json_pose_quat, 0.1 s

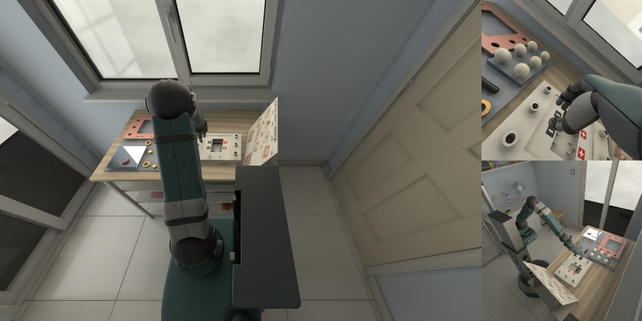R 166 -588 862, 11 -3 -99, 0 -100 3, 28, tips 15 25 124, 21 68 125, 4 68 125. Base. Head -90 52. Camera -60 97 1528, 0 -62 -79, -100 0 0
{"arm": {"position": [0.166, -0.588, 0.862], "rotation": [0.013, 0.998, 0.002, 0.055], "gripper": 0.028, "thumb": [0.015, 0.025, 0.124], "index": [0.021, 0.068, 0.125], "middle": [0.004, 0.068, 0.125]}, "base": [0.000, 0.000, 0.000], "head": [-1.569, 0.906]}

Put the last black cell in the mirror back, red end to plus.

{"arm": {"rotation": [0.013, 0.998, 0.003, 0.056]}, "base": [0.004, 0.000, 0.000], "head": [-1.567, 0.906]}
